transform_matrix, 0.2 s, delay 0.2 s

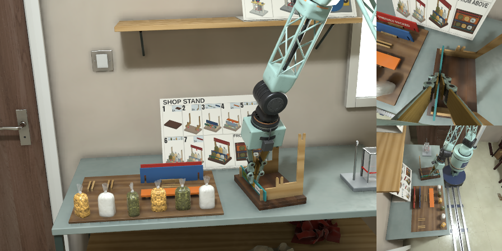R 219 -635 72, -8 -35 -93, -98 21 0, 5. Base. Camera 1064 609 743, -41 -86 -31, -90 44 -3
matrix: -0.198 -0.977 -0.076 0.219 -0.911 0.212 -0.355 -0.635 0.363 -0.001 -0.932 0.072; gripper: 0.005
base: 0.000 0.000 0.000

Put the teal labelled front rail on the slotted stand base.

matrix: -0.197 -0.978 -0.075 0.219 -0.912 0.211 -0.353 -0.635 0.361 -0.001 -0.933 0.070; gripper: 0.021
